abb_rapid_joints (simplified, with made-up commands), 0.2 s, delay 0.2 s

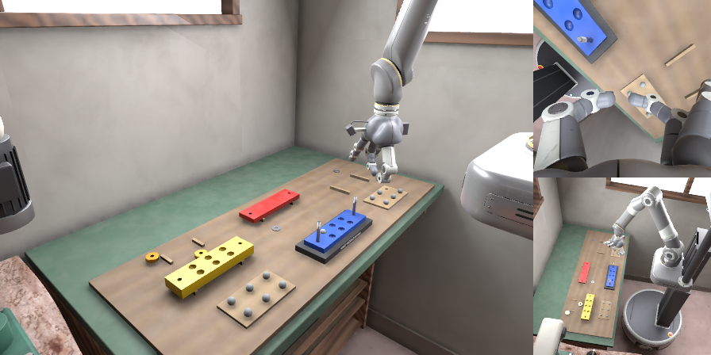R joints 19 31 0 126 -6 27 11, 459 -135 118, 0 1 -100, 79 -61 0, 20, tips 0 -23 158, 30 124 157, 0 20 160, -30 125 156. Torso joints 825. Base. Camera -1 708 516, 67 -62 -40, -68 -73 0
MoveAbsJ [19.2,31.0,0.2,126.3,-5.9,26.5,10.9], v10, fine, tool0;
g_MoveTo 19.6;
Set_thumb [0.0,-22.9,157.6];
Set_index [30.3,124.5,157.1];
Set_middle [0.0,20.1,160.0];
Set_ring [-30.3,125.0,156.5];
Set_torso [824.5];
Set_base [0.0,0.0,0.0];

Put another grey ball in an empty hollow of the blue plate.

MoveAbsJ [30.7,35.7,0.3,118.8,-7.5,29.6,-0.6], v300, fine, tool0;
Set_thumb [0.0,-22.3,157.7];
Set_index [30.3,124.4,157.6];
Set_middle [0.0,20.2,160.1];
Set_ring [-30.3,124.1,156.8];
